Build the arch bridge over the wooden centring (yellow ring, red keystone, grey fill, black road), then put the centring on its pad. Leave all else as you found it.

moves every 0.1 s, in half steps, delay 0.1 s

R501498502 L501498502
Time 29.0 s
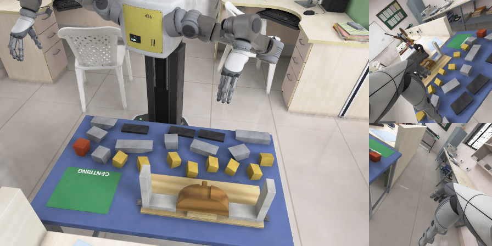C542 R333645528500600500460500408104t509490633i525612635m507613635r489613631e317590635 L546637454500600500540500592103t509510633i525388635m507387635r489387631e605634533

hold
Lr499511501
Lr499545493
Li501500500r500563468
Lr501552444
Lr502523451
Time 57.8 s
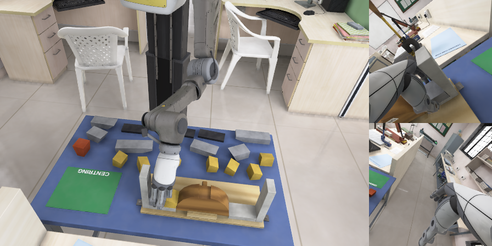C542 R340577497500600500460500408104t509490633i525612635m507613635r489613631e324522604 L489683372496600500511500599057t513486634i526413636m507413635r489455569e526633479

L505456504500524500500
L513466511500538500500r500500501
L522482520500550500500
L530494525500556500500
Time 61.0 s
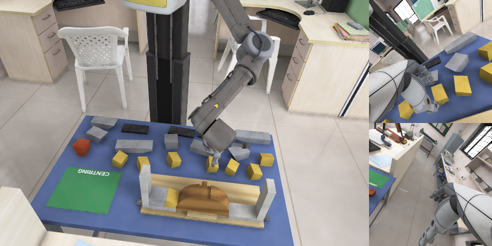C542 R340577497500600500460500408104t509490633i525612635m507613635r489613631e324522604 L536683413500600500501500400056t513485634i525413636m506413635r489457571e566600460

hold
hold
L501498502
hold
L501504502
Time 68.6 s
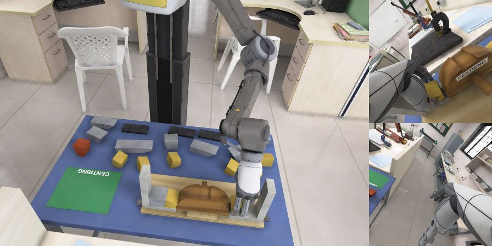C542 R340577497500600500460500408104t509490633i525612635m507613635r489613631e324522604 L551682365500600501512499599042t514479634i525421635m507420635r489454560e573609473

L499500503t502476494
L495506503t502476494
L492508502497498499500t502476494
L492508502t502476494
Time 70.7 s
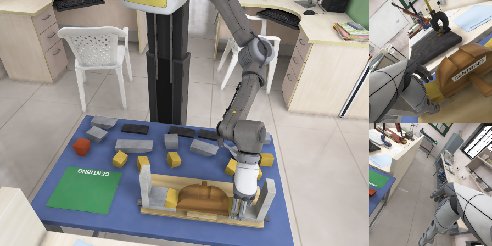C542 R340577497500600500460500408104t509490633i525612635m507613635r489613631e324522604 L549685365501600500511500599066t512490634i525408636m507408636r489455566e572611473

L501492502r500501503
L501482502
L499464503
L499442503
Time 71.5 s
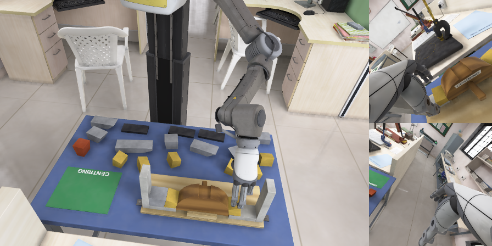C542 R340577497500600500460500408104t509490633i525612635m507613635r489613631e324522604 L547671367503600499510501599069t512492634i525406636m507407636r489457571e579607477

L435478593500494488500
L433488594501494490500
L432494595501496490500
L432498595501496490500e488530523
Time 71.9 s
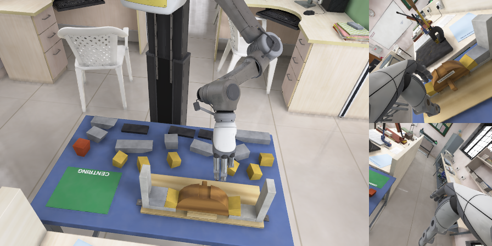C542 R340577497500600500460500408104t509490633i525612635m507613635r489613631e324522604 L534663387512599498506501600069t512492634i525406636m507407636r489457571e582611485

L434500596501494490500e480532518
L434502596501494490500e471536518
L432508597503496489500e461540517
L432512595503496489500e454544516
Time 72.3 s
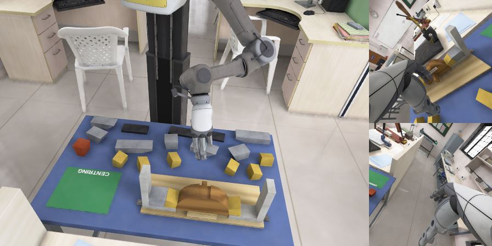C542 R340577497500600500460500408104t509490633i525612635m507613635r489613631e324523604 L520663407519598498502501600069t512492634i525406636m507407636r489457571e579618491

L433516594501494490500e450548516
L435522593501494490500e444548519
L436534590503494489500e439546522
L439548584503496489500e438544525
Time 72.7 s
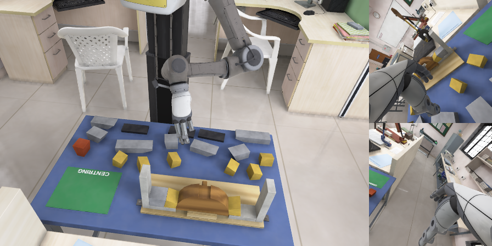C542 R340577497500600500460500408104t509490633i525612635m507613635r489613631e324523604 L506666427526597499498501600069t512492634i525406636m507407636r489457571e569628496

L452560570501496490500e446538526
L467564548501496493500e460528522
L482556526502498495500
L495542512
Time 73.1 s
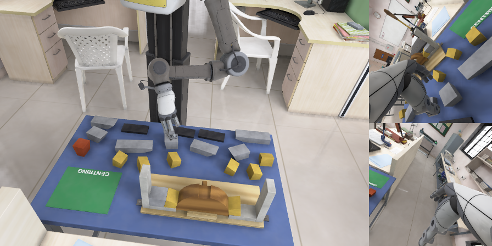C542 R339577497500600500460500408104t509490633i525612635m507613635r489613631e324523604 L496678442533594501494501600069t512492634i525406636m507407636r489457571e559636502

L500524504
hold
L503500501
hold
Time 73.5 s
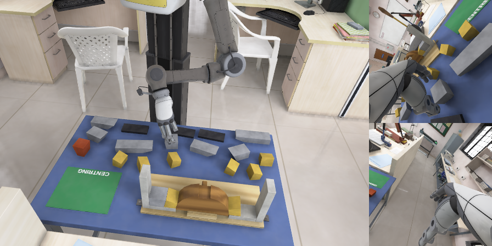C542 R340577497500600500460500408104t509490633i525612635m507613635r489613631e324523604 L495684443534594502494500600069t512492634i525406636m507407636r489457571e557637503

hold
hold
hold
L504500500
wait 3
L503506501t500498500i500503500m500504500
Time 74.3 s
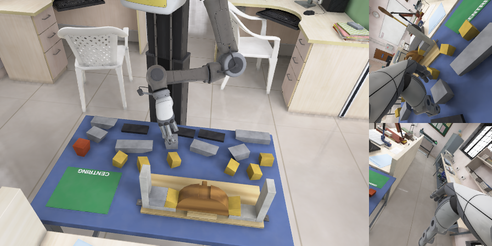C542 R340577497500600500460500408104t509490633i525612635m507613635r489613631e324523604 L495684443534594502494500600069t512492634i525406636m507407636r489457571e557637503

L504516500t501494500i500506500m500507500
L504528500t501491500i500509500m500510500
L503538501t502489500i500511500m500511500
L503534501t502490500i500511500m500507500
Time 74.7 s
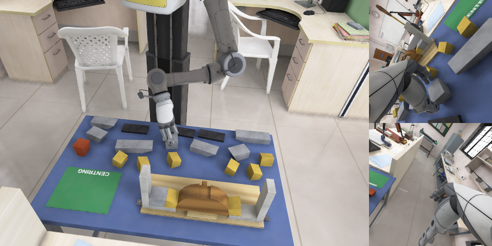C542 R340577497500600500460500408104t509490633i525612635m507613635r489613631e324523604 L495688443534594502494500600054t513485634i525414636m507416636r489457571e557637504

L503522501t502491500i500505500m500506500
Lt500501500i500501500m500502499
Lt500492498i500504499m500505498r500500499
Lt501483496i499509498m500509497r500500497
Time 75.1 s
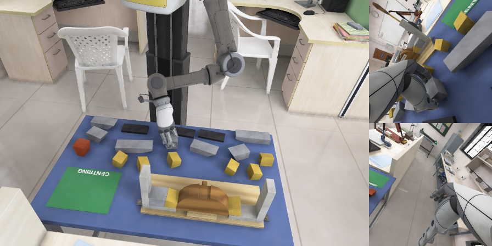C542 R340577497500600500460500408104t509490633i525612635m507613635r489613631e324523604 L495692443534594502494500600045t513482634i526420636m507420636r489457571e556638505

L503500501t502477495i499511498m499512497
L503500501t502478495m499511497r500500497
Lt502477495i499512498m499513497r500500497
L503498501t502477495r500500497
L503490501t502477495r500499497e502496492
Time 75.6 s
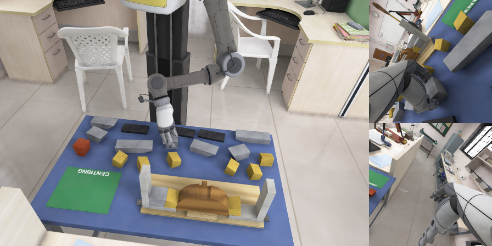C542 R340577497500600500460500408104t509490633i525612635m507613635r489613631e324523604 L495693443534594502494500600042t514480634i525421635m507421635r489457567e557638505

L503478501t502476495i499511498m500512496r500499497e503494489
L502456499t502476495r500499497e503494489
L503438498t502476495r500499497e507494487
L518428479500502500500t502476495r500499498
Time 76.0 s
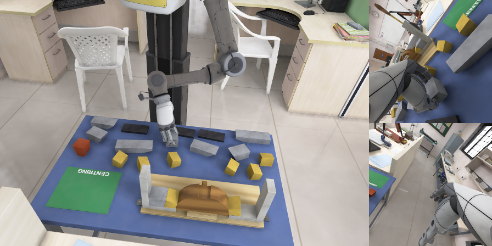C542 R340577497500600500460500408104t509490633i525612635m507613635r489613631e324523604 L495688443534594502494500600042t514480634i526422636m507422636r489456563e558637504

L537430455500504500500t502476495r500498499
L553442434500504500500t502476495
L560456423500504500500t502476495e542460461
L563464419500504500500t502476495e544456460
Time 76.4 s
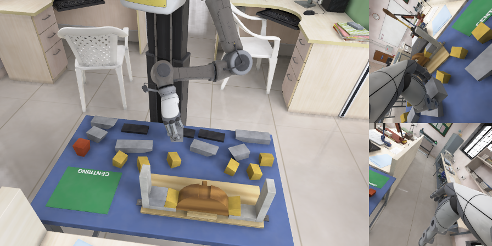C542 R339577497500600500460500408104t509490633i525612635m507613635r489613631e324523604 L502674434534594501497500600042t514480634i526422636m507422636r489454561e563632498

L565468418500504500500t502476495e541456463
L565472418497504499500t502476495e539458467
L566474420497504499500t502476495e535458469
L566476420498504501500t502476495e530458472
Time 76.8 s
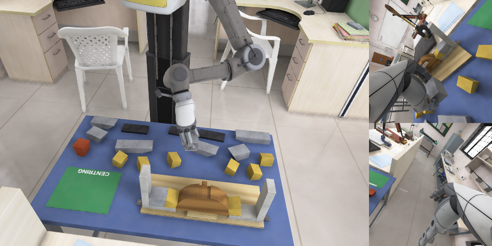C542 R340577497500600500460500408104t509490633i525612635m507613635r489613631e324522604 L515668416534594500500500600042t514480634i526422636m507422636r489453561e572623490

L565478418498506501500t502476495e526458472
L565480418t502476495e520460470
L565482418498504501500t502476495e518462470
L565486418498504501500t502476495
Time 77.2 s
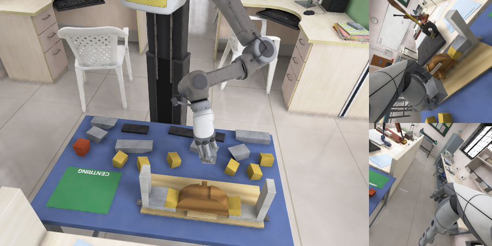C542 R340577497500600500460500408104t509490633i525612635m507613635r489613631e324522604 L529664398534594499503500600042t514480634i526422636m507422636r489453561e578614484

L567488419497506499500t502476495
L567492419t502476495
L567498419497504499500t502476495
L566512425497506499500t502476495
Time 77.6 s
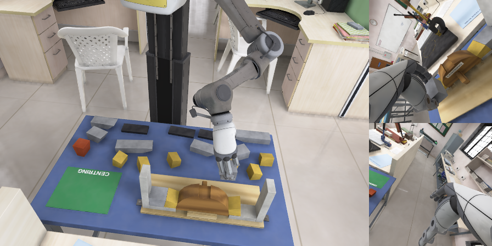C542 R340577497500600500460500408104t509490633i525612635m507613635r489613631e324522604 L543662380534594497506500600042t514480634i526422636m507422636r489453561e580607478

L562526431t502476495
L548540451500504500500t502476495
L535546472t502476495
L519538489497502499500t502476495
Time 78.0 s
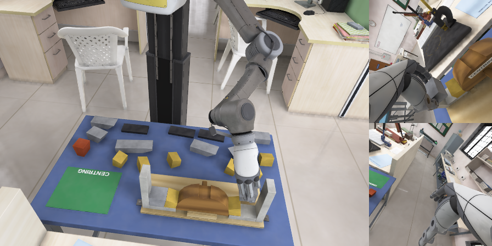C542 R340577497500600500460500408104t509490633i525612635m507613635r489613631e324522604 L556667365534594497509500600042t514480634i526422636m507422636r489453561e577605472

L507524501t502476495
L501512506t502476495
Lt502476495
Lt502476495
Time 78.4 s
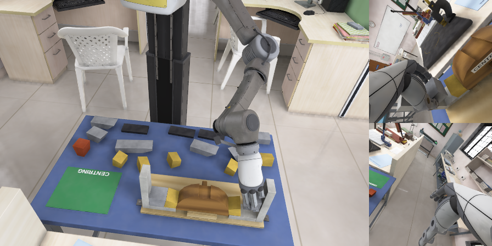C542 R340577497500600500460500408104t509490633i525612635m507613635r489613631e324522604 L559673363534594496510501599042t514480634i526422636m507422636r489453561e574607472

Lt502476495
Lt502476495
Lt502476495
L499496503t502476495
Lt502476495
L497496504t502476495
Lt502476495
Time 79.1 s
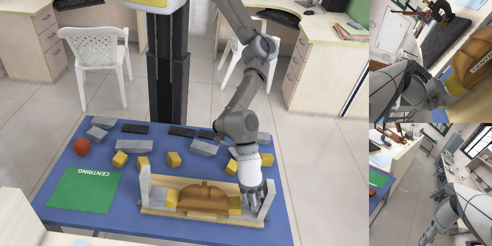C542 R340577497500600500460500408104t509490633i525612635m507613635r489613631e324522604 L559674363534594495510501599042t514480634i526422636m507422636r489453561e574607472

L499496503t502476495
Lt502476495
L501500502t502476495
L501506502501502502500t502476495
L503518501t502476495
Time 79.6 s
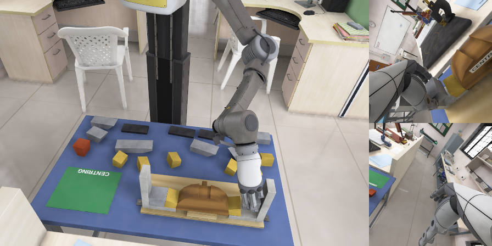C542 R340577497500600500460500408104t509490633i525612635m507613635r489613631e324522604 L558674363534594495510501599042t514480634i526422636m507422636r489453561e574607472

L504532503t502476495
L504538503t502476495e481510495
L503530501t502476495
L501520502t502476495
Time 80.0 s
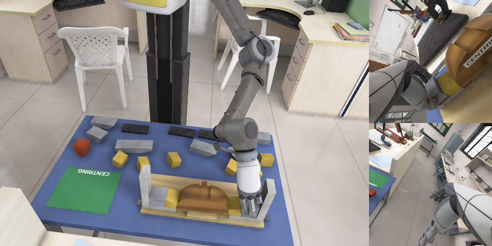C542 R340577497500600500460500408104t509490633i525612635m507613635r489613631e324522604 L559682363534594496511501599042t514480634i526422636m507422636r489453561e571609472

L500512504t502476495
L502504503t502476495
Lt502476495
L499496503t502476495
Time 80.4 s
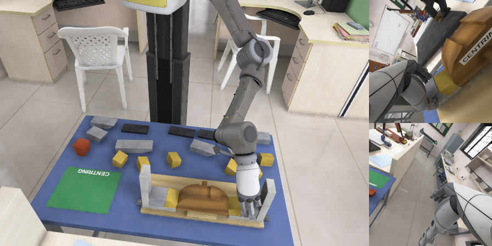C542 R340577497500600500460500408104t509490633i525612635m507613635r489613631e324522604 L559685363533594496511501599042t514480634i526422636m507422636r489453561e570610472

Lt502476495
Lt502476495
L501498502t501488498i499506499m500506498
Lt500501500i500501500m500501500
Li500499500m500499500
hold
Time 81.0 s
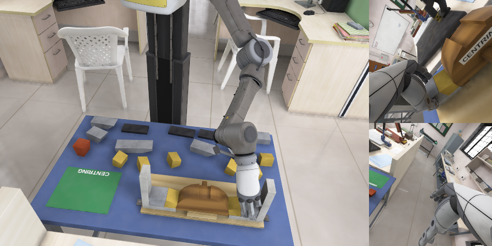C542 R340577497500600500460500408104t509490633i525612635m507613635r489613631e324522604 L559685363533594496511501599044t513481634i526422636m507421636r489453561e570611472

Lt500499500i500499500m500499500
Lt500501500i500499500m500499500
Lt499504500i500495500m500495500
Lt499507500i500491500m500491500r500502505
Lt499509500i500489500m500489500r500503507
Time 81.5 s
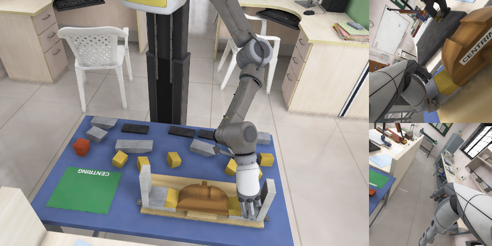C542 R340577497500600500460500408104t509490633i525612635m507613635r489613631e324522604 L559685363533594496511501599052t513485634i526417636m507417636r489453561e570611472

Li500491500m500491500r500503507
Lt500503500r500501505
Lr500500504
L499492503
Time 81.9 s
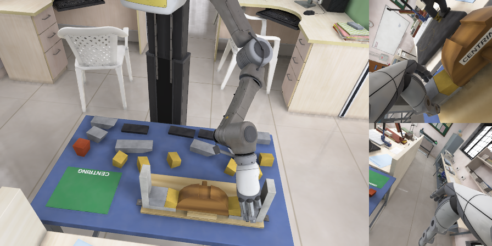C542 R340577497500600500460500408104t509490633i525612635m507613635r489613631e324522604 L559685363533594496511501599069t512492634i526407636m507406636r489457569e570611472

L499482503t500499500
L501466502
L501446502
L501426502
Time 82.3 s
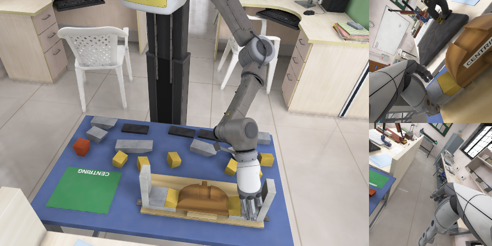C542 R340577497500600500460500408104t509490633i525612635m507613635r489613631e324522604 L559680363534594495511501599069t512492634i526407636m507406636r489456571e571609472

L504406503
L502394503501498502500
L501390506
L506390515501498502500e542442497
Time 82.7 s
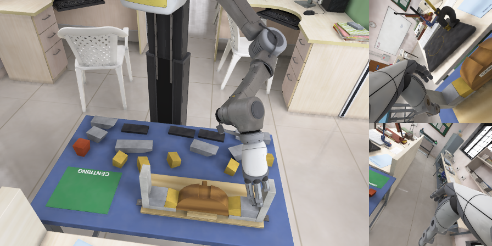C542 R340577497500600500460500408104t509490633i525612635m507613635r489613631e324522604 L559660364533594495510501599069t512492634i526407636m507406636r489456571e579601472

L510394526502496503500
L518416549501492506500
L528452576502488508500
L534494591503488510500
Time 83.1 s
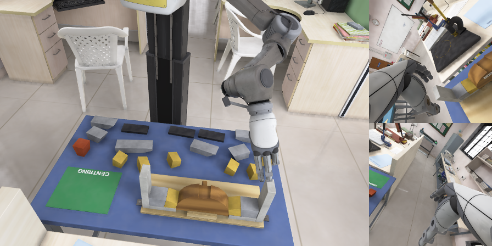C542 R340577497500600500460500408104t509490633i525612635m507613635r489613631e324522604 L562641371530595497506501600069t512492634i526407636m507406636r489456571e590590475

L535530593503488510500
L532556587500488509500
L531570581502488508500
L526578572502490508500
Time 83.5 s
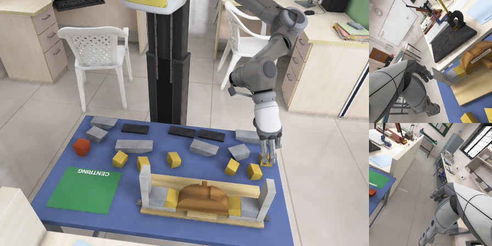C542 R340577497500600500460500408104t509490633i525612635m507613635r489613631e324522604 L569648390524597499498501600069t512492634i526407636m507406636r489456571e600589490

L524584564501490506500e506536556
L519590556501490506500e498542549
L515592544500492504500e487550542
L510590531499496503500e479552532
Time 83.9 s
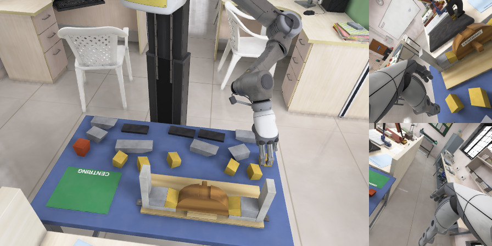C542 R340577497500600500460500408104t509490633i525612635m507613635r489613631e324523604 L573667403519598502491500600069t512492634i526407636m507406636r489456571e602597503

L506580519499498503500e477546520
L503560510499498503500
L501538506
L500518504
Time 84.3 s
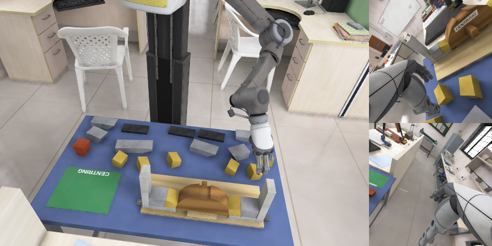C542 R340577497500600500460500408104t509490633i525612635m507613635r489613631e324523604 L574682406517599502489500599069t512492634i526407636m507406636r489456571e598607508

hold
L501500502
hold
hold
hold
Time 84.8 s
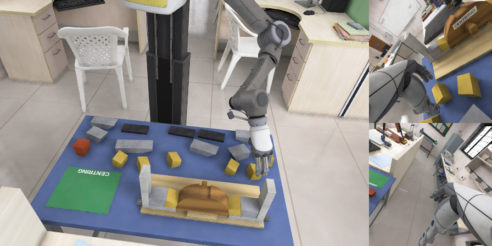C542 R340577497500600500460500408104t509490633i525612635m507613635r489613631e324523604 L574684406517599502489500599069t512492634i526407636m507406636r489456571e597608509

L501506502t500499500i500501500m499502500
L501518502t501495500i500504500m499506500
L501534502t501492500i500508500m500509500
L500542500500498500500t502490500i500510500m500510499
L500538500t502490500i500511500m500510499
